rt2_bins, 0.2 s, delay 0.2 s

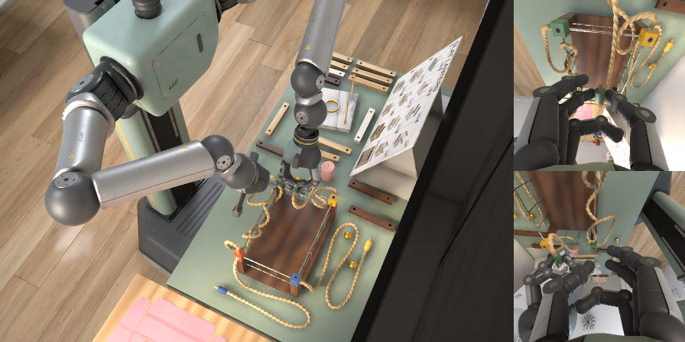R 438 -114 255, -14 41 -90, -95 -32 0, 15, tips 0 -16 145, 23 20 147, 0 16 146, -23 -21 97. L 511 -48 211, 6 -32 -95, 98 19 0, 11, tips 0 16 145, 23 -24 146, 0 -13 147, -23 22 98. Base. Camera 905 -639 1442, -35 39 -85, 81 59 -6

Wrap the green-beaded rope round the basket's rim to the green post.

0 128 128 128 128 128 128 226 128 128 128 128 128 128 128 128 128 128 128 128 128 129 128 128 128 128 255 128 128 128 128 128 128 128 128 128 128 128 128 128 128 128
